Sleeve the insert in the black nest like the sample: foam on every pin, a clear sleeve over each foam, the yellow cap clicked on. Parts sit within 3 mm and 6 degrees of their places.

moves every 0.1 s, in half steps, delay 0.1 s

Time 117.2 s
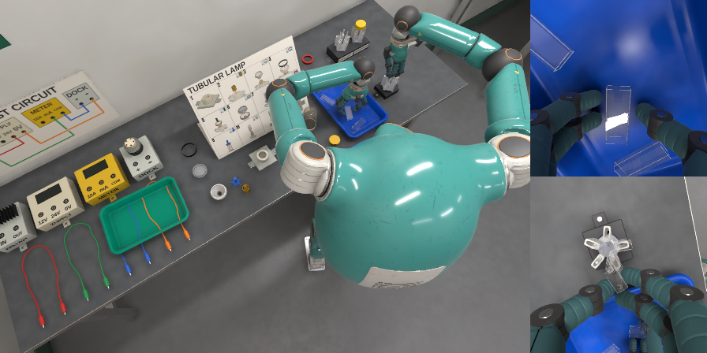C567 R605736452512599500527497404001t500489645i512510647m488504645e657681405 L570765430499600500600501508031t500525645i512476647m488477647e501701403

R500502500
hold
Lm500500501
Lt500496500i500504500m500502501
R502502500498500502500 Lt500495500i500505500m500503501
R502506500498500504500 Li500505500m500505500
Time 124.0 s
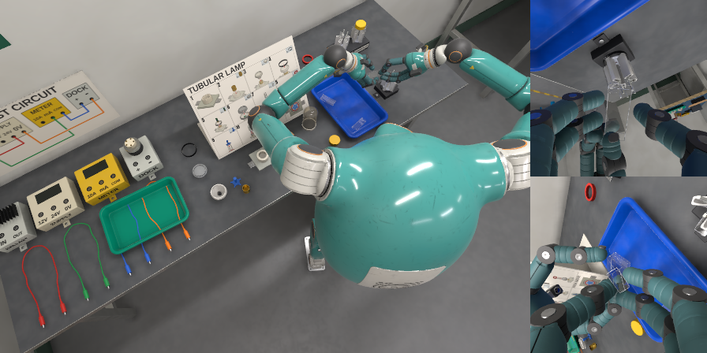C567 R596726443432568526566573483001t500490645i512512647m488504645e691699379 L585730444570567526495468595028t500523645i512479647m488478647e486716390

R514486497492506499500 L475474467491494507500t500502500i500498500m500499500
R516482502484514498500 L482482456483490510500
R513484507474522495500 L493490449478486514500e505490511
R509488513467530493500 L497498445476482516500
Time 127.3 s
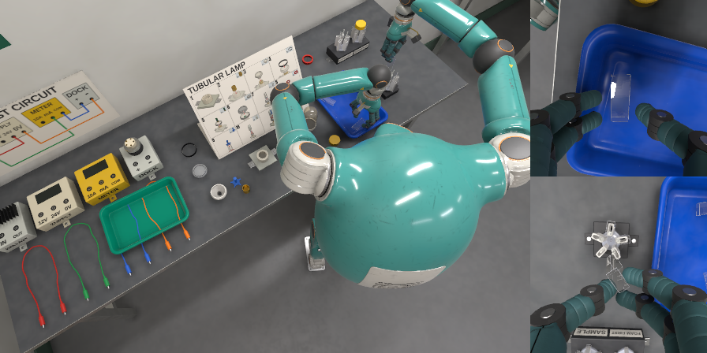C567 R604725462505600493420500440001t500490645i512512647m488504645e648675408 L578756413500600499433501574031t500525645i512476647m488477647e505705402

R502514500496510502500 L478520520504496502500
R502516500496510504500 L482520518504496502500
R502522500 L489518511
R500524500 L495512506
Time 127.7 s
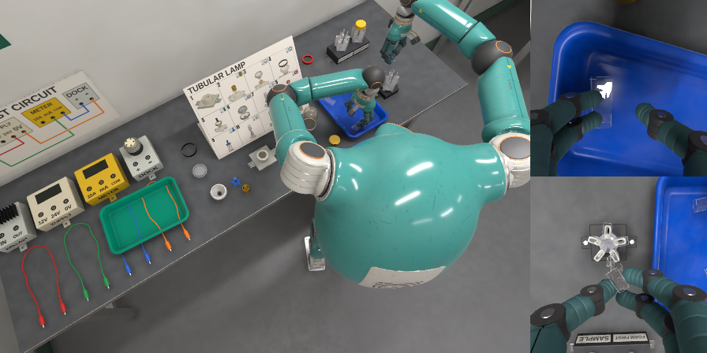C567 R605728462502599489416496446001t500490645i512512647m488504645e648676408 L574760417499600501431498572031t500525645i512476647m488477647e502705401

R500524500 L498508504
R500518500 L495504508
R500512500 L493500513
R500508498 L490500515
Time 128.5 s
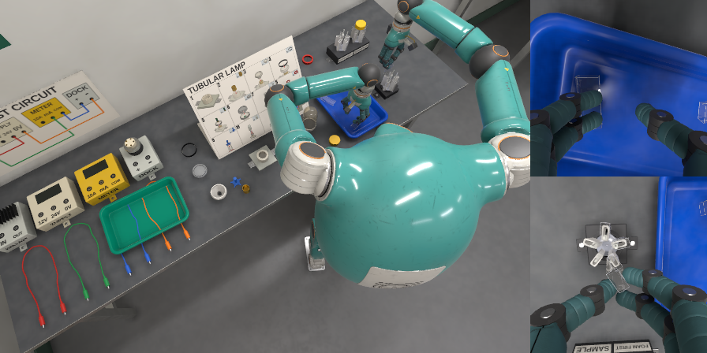C567 R605734462502599489416496447001t500490645i512512647m488504645e648679408 L572761421499600502431498572031t500525645i512477646m488477647e500705401

L516490480496500498500
L514494479496500498500
L507496487
L502498496
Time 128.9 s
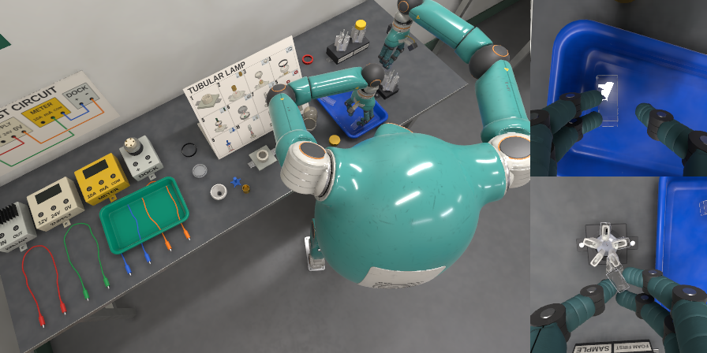C567 R605734462502599489416496447001t500490645i512512647m488504645e648679408 L575759417500600499431501572031t500525645i512477646m488477647e502705401

hold
hold
R502500498 L491504507502498500500
R504500498 L485508513504494502500
L485512513504494504500
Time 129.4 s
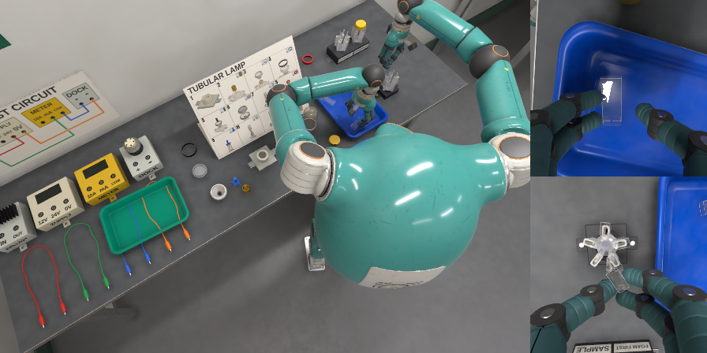C567 R605734461502599489416496447001t500490645i512512647m488504645e648679408 L574759417500600500430500572031t500525645i512477646m488477647e501705401

L489514509502496502500
R500504500 L495512506
R500508500 L498510504
R500510500 L495506506
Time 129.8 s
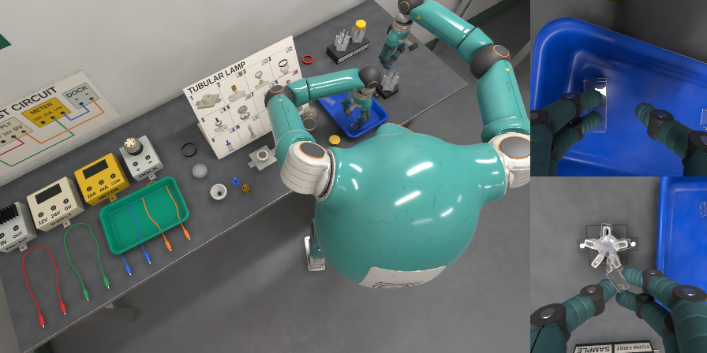C567 R605734461502599489416496447001t500490645i512512647m488504645e648680408 L572762419499600501428498569031t500525645i512477646m488477647e500706400

R500508500 L493502509
L495498508
R500502500 L500492500m500499500
R500500500 L509486491498498500500
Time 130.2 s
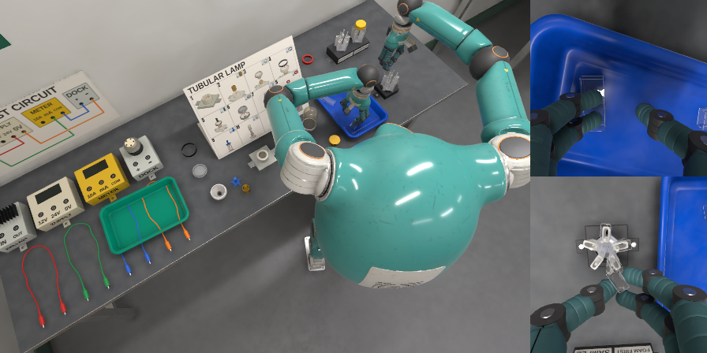C567 R605736461502599489415496447001t500490645i512512647m488504645e648680408 L571762421499600501428498570031t500525645i512477646m488477647e500706400

L516486482498498498500
L516490480498500498500
L514494483496500498500
L509496491
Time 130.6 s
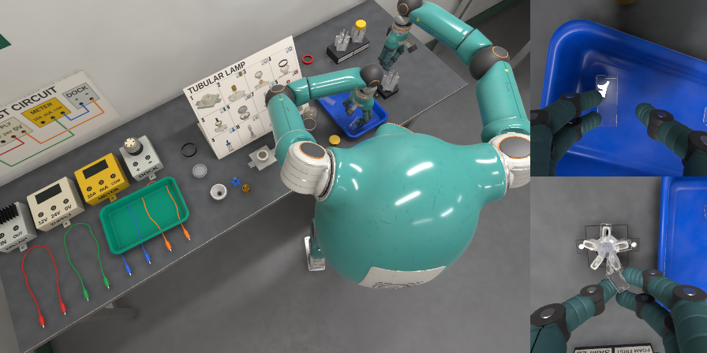C567 R606736461502599489416496447001t500490645i512512647m488504645e649680408 L574759417500600500428500569031t500525645i512476646m488476647e501705401

hold
hold
hold
L498510498500498500500
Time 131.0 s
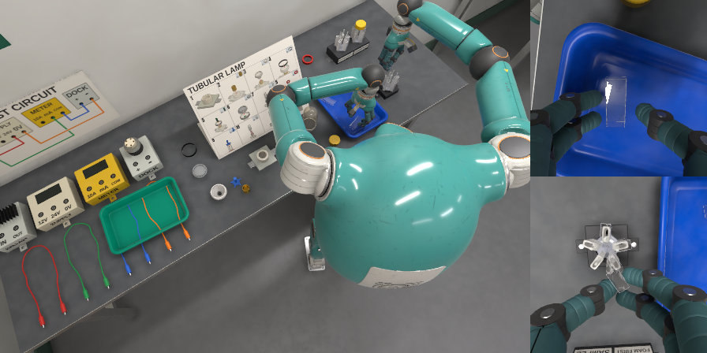C567 R605736461502599489416496447001t500490645i512512647m488504645e648680408 L575759416500600499428501569031t500525645i512476646m488476647e502706401

L496522496500496500500
L496526496
L498524498500498500500
L500518500
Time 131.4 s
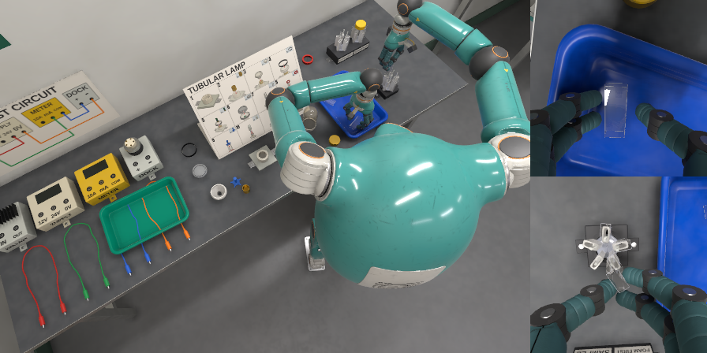C567 R605736461502599489416496447001t500490645i512512647m488504645e648680408 L574763415500600499426501567031t500525645i512476646m488476647e501708400

L500510500
hold
hold
R502502500502500502500 Lt500496500i500504500m500504500
R502506498502500504500 Lt500495500i500505500m500505500
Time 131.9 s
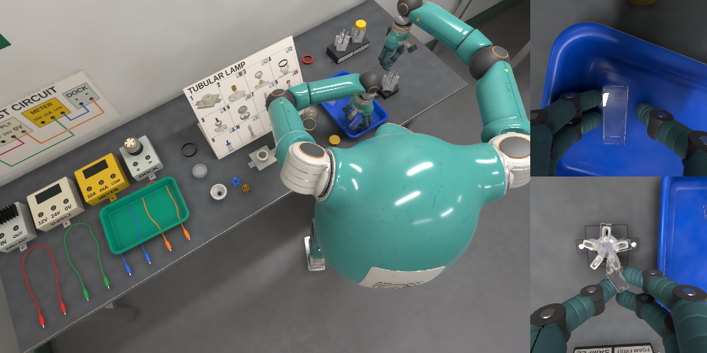C567 R605736461502599489416496447001t500490645i512512647m488504645e648680408 L574765415501600499426501567031t500525645i512476646m488476647e501709399

R504510498503496506500 Lm500505500
R504514498503494508500 Lt500499500i500501500m500501500
R504520498503490506500 L500500500t500499500i500501500m500501500
R502526498503488506500 Lt500499500
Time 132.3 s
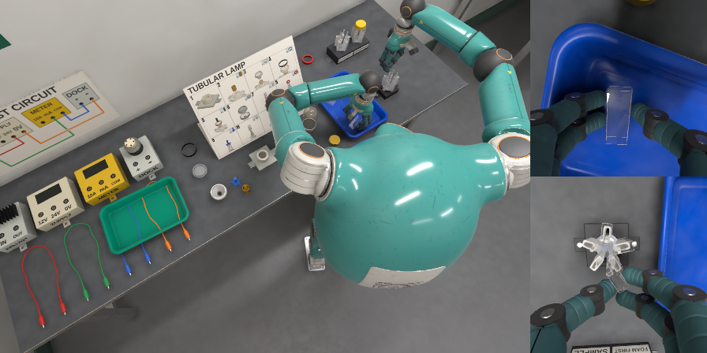C567 R606738461498600491417493445001t500490645i512512647m488504645e652682407 L574765415500600499426501567023t500521645i512481646m488481647e501709399

R500532498502488504500
R500532500500490500500
R500524500500494500500 Li500501500m500501500
R500514500t500503499i500493498 L500498500t500499500
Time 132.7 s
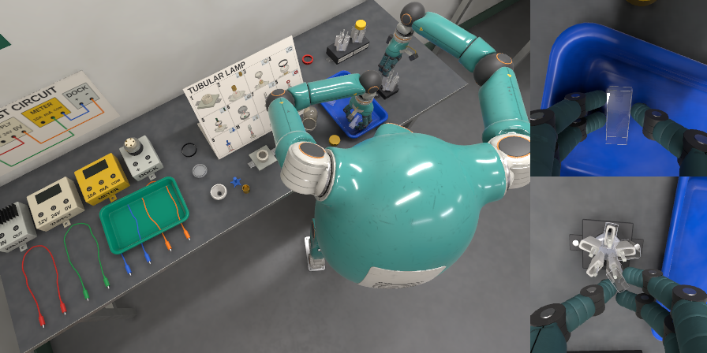C567 R606745461496600492422492437001t500490645i512512647m488504645e654686406 L574765415500600499426501567022t500520645i512481647m488481647e501709399

R500506500500498500500t500501500i500498499 L500494500
Rt500499500i500501500m500501500 L500488500
Rt500498500i500502500m500503500 L500476500
R500498500t500497500i500503500m500504500 L500464500i500501500m500501500
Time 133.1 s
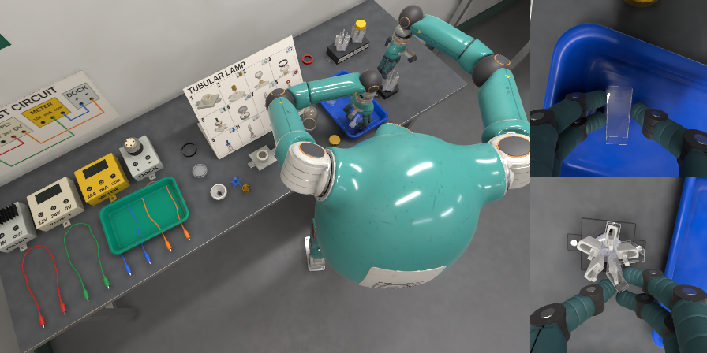C567 R606747461496600492423492436002t500489646i512512647m488505645e653687406 L574764415501600499426501567022t500520646i512481647m488481647e501708399

R500488498t500497499i500503499m500504500 L500456502502502498500t500499500
R500474498t500498500i500502500m500504501 L502454504503504494500
R500456500t500498500i500501500m500505501e504486502 L503456508505510490500t500498500
R500444500502496502500t500496500i500502500m500507501 L503460514507516489500
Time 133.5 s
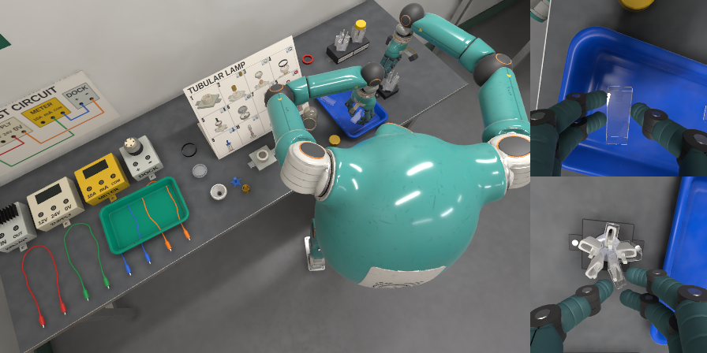C567 R606744461496600492423492436009t500486645i512515647m488509645e654685406 L574754416503600500427502568022t500520646i512481647m488481647e500704401

R500446496503484506500m500506501 L502468518510522485500
R501452492507470511500m500505501 L506470521512524481500
R501468486509458515500 L504472521512524479500t500499499
R502480484512452519500 L504472521512524481500
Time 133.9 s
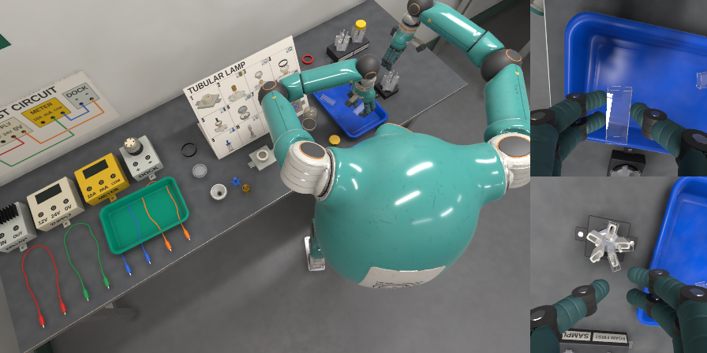C567 R606733460493600494429491430016t500483645i512517647m488515646e658681405 L575747419513599505437504577021t500519646i512481647m488481647e495701401

R500484484514448520500 L504472522514524481500
R499482486516446520500 L506470523516524482500
R499482486518448520500 L504472521518524482500
R500484484520448518500 L506472521518524482500i500502500m500502500
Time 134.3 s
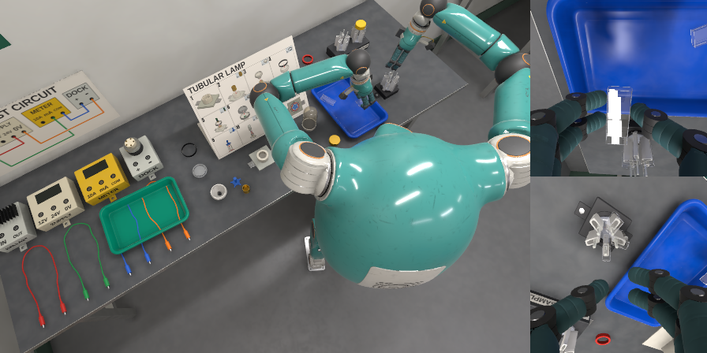C567 R606728457479598500467493406018t500482645i512517647m488517647e667682402 L577740425531594512455504589021t500520645i512481647m488481647e488700399

R502484484524448517500 L506474523518522484500
R502484484524448517500 L505476527518522484500
R500484484526448517500 L505482529520522484500i500501499m500501499
R500484484529450515500 L507486531522520484500
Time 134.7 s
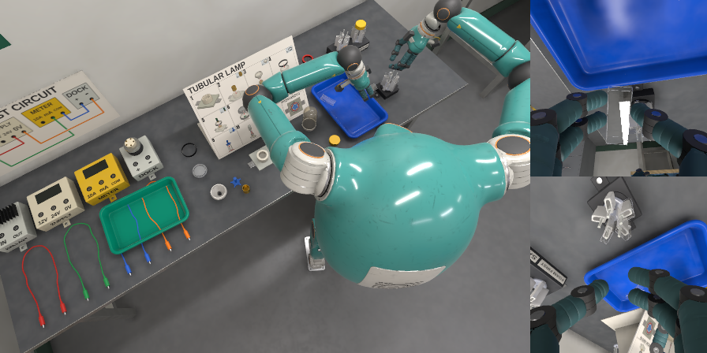C567 R606724454467594506501507400018t500482645i512517647m488517647e676684397 L578735429544588517470497595021t500520645i512482647m488482647e483700397

R500486482529452515500 L507486531522520484500
R500488482531452513500 L507488531524520484500
R500492480535452512500 L509488533524520484500
R498494478535454512500 L509490533523518486500
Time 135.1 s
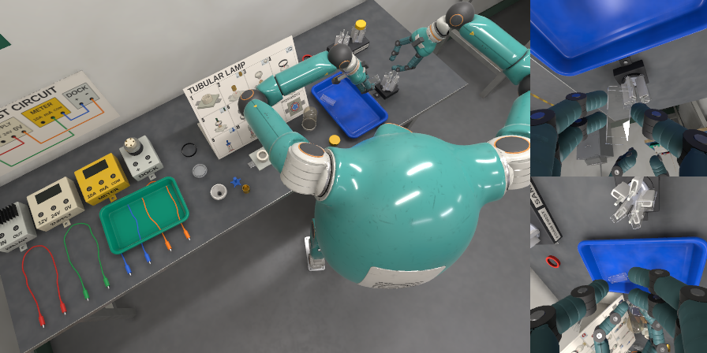C567 R605721450453587512540533414018t500482645i512517647m488517647e684687391 L581731437559577523486482597021t500520645i512482646m488482646e480703394

R498496478537456512500 L515498528519514488500
R498496478539456512500 L520506522515510491500
R500496478539458510500 L518510516509506495500
R498498480539460508500 L513512509
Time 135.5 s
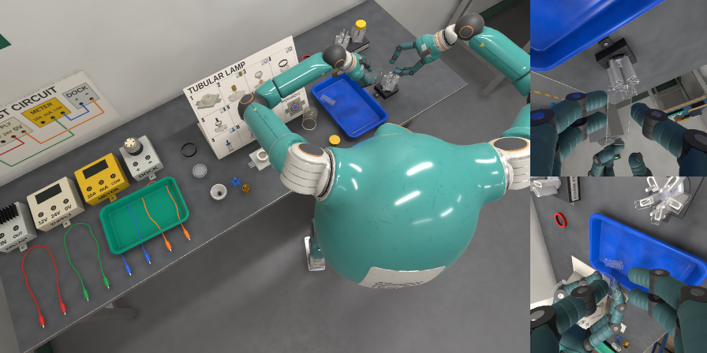C567 R604719445441579517561558445018t500482645i512517647m488517647e690692384 L584730443569568526495469595021t500520645i512482646m488482646e480706393

R489506485535466508500 L508508505
R479516492525476507500
R470526499516486504500
R467532505508492501500
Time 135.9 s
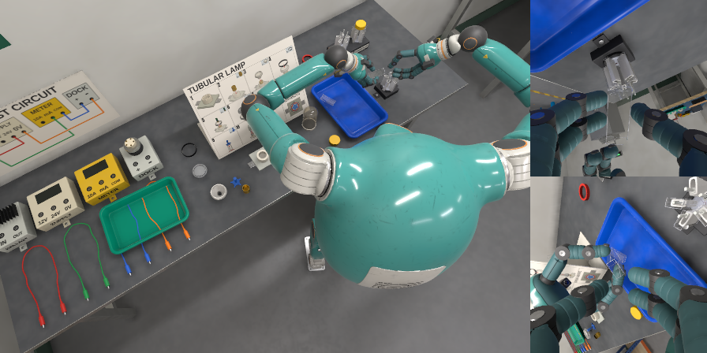C567 R602720442432571521567571478018t500482645i512517647m488517647e693697379 L586731445569567526495468595021t500520645i512482646m488482646e482707394

R475524506
R485514505
R494508503
hold
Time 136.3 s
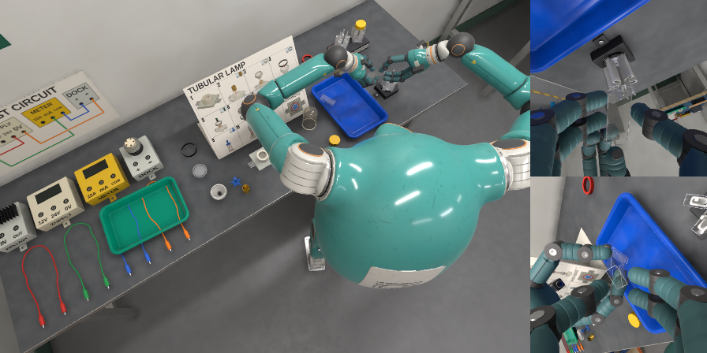C567 R597725443431570520568572483018t500482645i512517647m488517647e690701380 L586731445569567526495468595021t500520645i512482646m488482646e482707394

R500500500
hold
Rt500502500i500498500m500498500
R500500500502502502500t500502499i500497499m500497499
R498502500t500502500i500497500m500497500
R498502500502502502500t500504500i500495500m500495500
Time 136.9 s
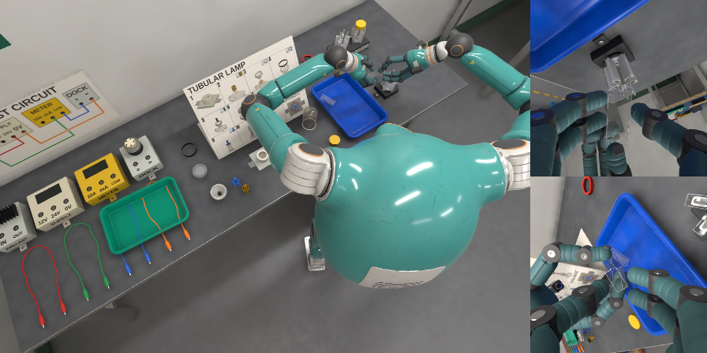C567 R596726443431569521567572483015t500483645i512516647m488515647e690701380 L586731445569567526495468595021t500520645i512482646m488482646e482707394

Rt500503501
Rt500504501i500495500m500495500
Rt500504500i500495500m500495500
Rt500505500i500498500m500495500
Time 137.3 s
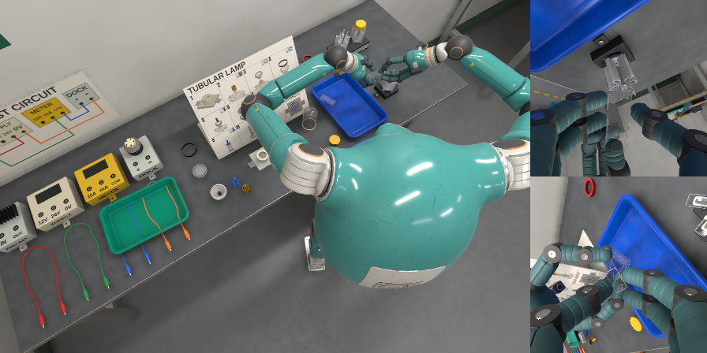C567 R596726443431568523566573483008t500486645i512512647m488511647e690702380 L586731445569567526495468595021t500520645i512482646m488482646e482707394

Rt500500499i500500499m500495500
Rt500503499i500496499m500499500
Rt500505497i500493497m500498498
Rt500506498i500493498
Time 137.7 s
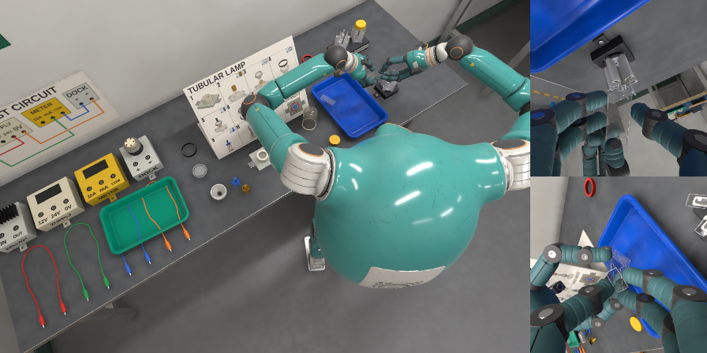C567 R596726443431568523566573483004t500488646i512512647m488506647e690702380 L586731445569567526495468595021t500520645i512482646m488481646e482707394

Rt500506498m500498499
hold
hold
hold
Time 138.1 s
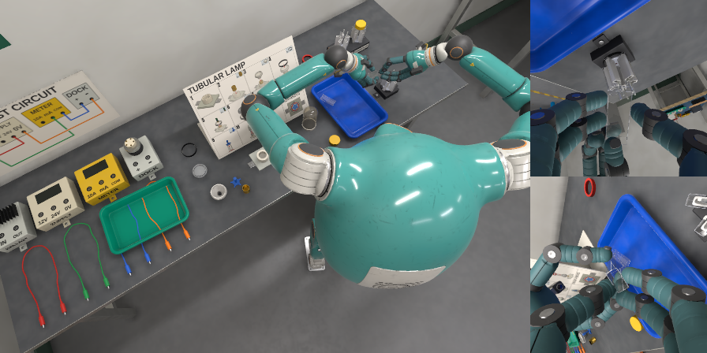C567 R596726443431568523566573483001t500489645i512511647m488504645e690702380 L586731445569567526495468595021t500520645i512482646m488481646e482707394

Li500501500m500501500
Lt500499500
Lt500501500i500499500m500499500
Lt500503500i500498500m500498500
Li500497500m500497500
hold
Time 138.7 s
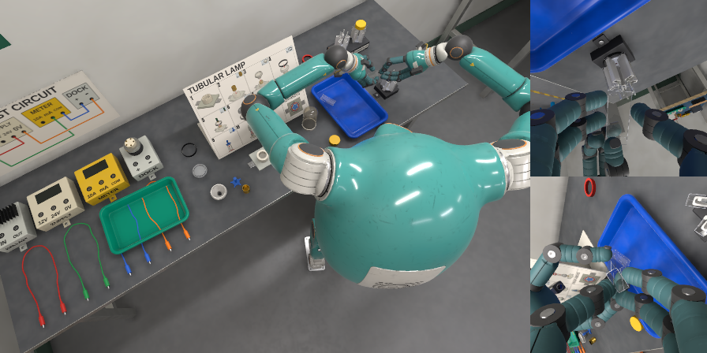C567 R596726443431568523566573483001t500490645i512511647m488504645e690702380 L586731445569567526495468595023t500521645i512481647m488480647e482707394

L498498498
L490492495
R502498498 L482484494502502500500
R506492497498502500500t500504499i500492497 L473476491504506502500
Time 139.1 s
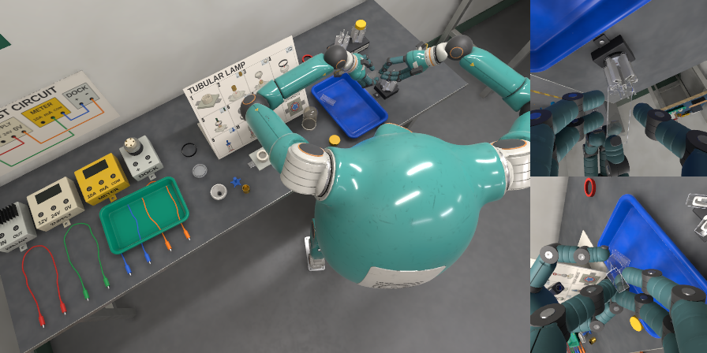C567 R596726443431568522566573483001t500490645i512511647m488504645e690702380 L585731444569567526495468595027t500523645i512479647m488478647e481706393

R512488497494504499500 L467474489509512507500t500502500i500498500m500498500
R518484500486512499500 L469482491519522514500
R518484504478522500500 L474494495524530521500
R513488509468530499500 L480502500528536525500
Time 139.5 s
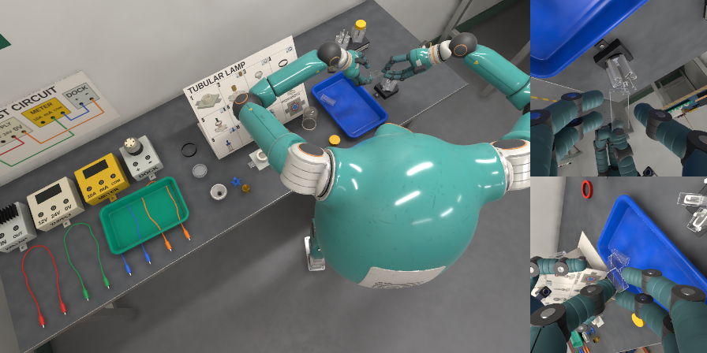C567 R599724442432570522566572476001t500489646i512511647m488504645e691699379 L579726442568569525506460591030t500524645i512477647m488477647e475702392

R511492513462536500500 L482506502532540525500
R509496513460540500500 L482510502532544525500
R507496513460542498500 L482510502532544525500
R507494513460542498500 L484508500532544525500
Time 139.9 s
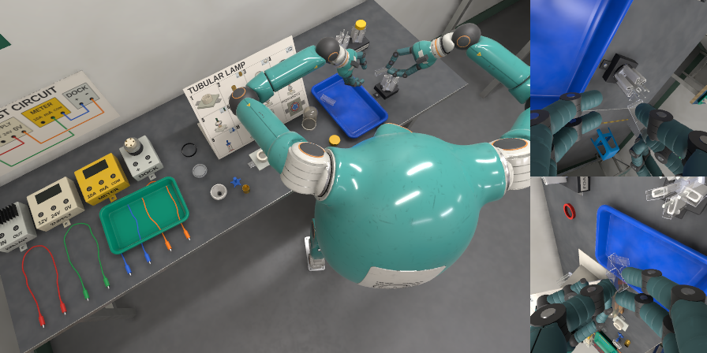C567 R601722445437575520554561442001t500489646i512511647m488504645e690695382 L574727442562575522540445573031t500524645i512477647m488476647e474697393

R507494515462544498500 L482508500529546527500
R507494515462544496500 L482508502528546525500
R507496513464544496500 L484508502526548525500
R507496513464546496500 L484510500526548525500
